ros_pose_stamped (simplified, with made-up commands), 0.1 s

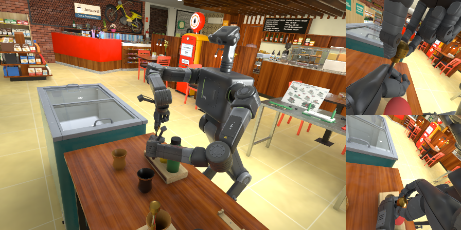R 368 11 236, 7 0 -100, -45 -89 -3, 23, tips 15 27 125, 24 65 126, 6 66 126, -10 40 66, -21 40 59. L 313 -14 119, -79 -36 -50, -39 92 -4, 0, tips 35 -65 102, 21 -42 63, 5 -40 64, -10 -38 59, -22 -38 55. Base. Camera 705 893 703, -40 -83 -38, -91 39 10
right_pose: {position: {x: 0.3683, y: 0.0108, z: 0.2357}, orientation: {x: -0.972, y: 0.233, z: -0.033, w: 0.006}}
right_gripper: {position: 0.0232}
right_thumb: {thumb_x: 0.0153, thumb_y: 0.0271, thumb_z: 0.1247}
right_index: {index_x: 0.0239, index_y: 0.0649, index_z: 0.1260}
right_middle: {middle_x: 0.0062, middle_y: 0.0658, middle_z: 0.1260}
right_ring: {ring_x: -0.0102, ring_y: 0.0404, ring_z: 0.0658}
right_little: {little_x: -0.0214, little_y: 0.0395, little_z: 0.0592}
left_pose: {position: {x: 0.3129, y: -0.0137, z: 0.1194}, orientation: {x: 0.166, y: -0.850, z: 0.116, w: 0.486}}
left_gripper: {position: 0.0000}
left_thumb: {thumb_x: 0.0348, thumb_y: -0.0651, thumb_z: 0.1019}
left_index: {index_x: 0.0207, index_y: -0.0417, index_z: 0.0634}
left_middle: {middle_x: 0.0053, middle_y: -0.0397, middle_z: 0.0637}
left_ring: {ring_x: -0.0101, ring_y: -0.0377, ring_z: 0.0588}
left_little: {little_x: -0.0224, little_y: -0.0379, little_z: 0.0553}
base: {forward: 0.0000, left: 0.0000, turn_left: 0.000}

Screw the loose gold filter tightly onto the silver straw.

right_pose: {position: {x: 0.3680, y: 0.0111, z: 0.2356}, orientation: {x: -0.961, y: 0.275, z: -0.032, w: 0.007}}
right_gripper: {position: 0.0064}
right_thumb: {thumb_x: 0.0173, thumb_y: 0.0487, thumb_z: 0.1166}
right_index: {index_x: 0.0224, index_y: 0.0551, index_z: 0.1219}
right_middle: {middle_x: 0.0057, middle_y: 0.0564, middle_z: 0.1208}
right_ring: {ring_x: -0.0102, ring_y: 0.0404, ring_z: 0.0633}
right_little: {little_x: -0.0214, little_y: 0.0395, little_z: 0.0572}
left_pose: {position: {x: 0.3139, y: -0.0107, z: 0.1072}, orientation: {x: 0.164, y: -0.863, z: 0.112, w: 0.464}}
left_thumb: {thumb_x: 0.0352, thumb_y: -0.0654, thumb_z: 0.1015}
left_index: {index_x: 0.0207, index_y: -0.0417, index_z: 0.0632}
left_middle: {middle_x: 0.0053, middle_y: -0.0396, middle_z: 0.0636}
left_ring: {ring_x: -0.0109, ring_y: -0.0387, ring_z: 0.0586}
left_little: {little_x: -0.0254, little_y: -0.0400, little_z: 0.0476}
base: {forward: 0.0000, left: -0.0001, turn_left: 0.000}
